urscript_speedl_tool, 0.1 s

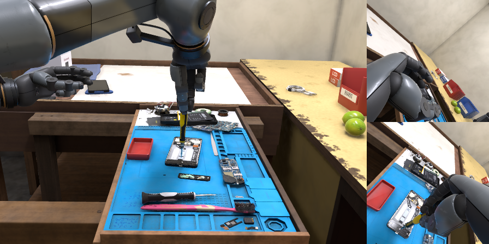R 8 214 657, 3 100 1, 10 -2 100, 2, tips 16 36 123, 24 56 125, 6 54 125, -14 42 57. L -221 193 743, 100 2 -5, -6 5 -100, 43, tips 17 -17 124, 26 -76 125, 6 -76 125, -13 -40 67. Camera 353, 1 36 93, 100 -3 0

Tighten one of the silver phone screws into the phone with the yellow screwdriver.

speedl(in_tool([-0.005, -0.006, -0.003, 0.00, -0.01, -1.14]), a=5) # right
rq_move(255) # right
set_thumb([0.000, 0.000, 0.000]) # right
set_index([0.000, 0.000, 0.000]) # right
set_middle([0.000, 0.000, 0.000]) # right
set_ring([0.000, 0.000, 0.000]) # right
speedl(in_tool([0.000, 0.001, 0.001, 0.00, 0.00, 0.00]), a=5) # left
rq_move(141) # left
set_thumb([0.000, 0.000, 0.000]) # left
set_index([0.000, 0.000, 0.000]) # left
set_middle([0.000, 0.000, 0.000]) # left
set_ring([0.000, 0.000, 0.000]) # left
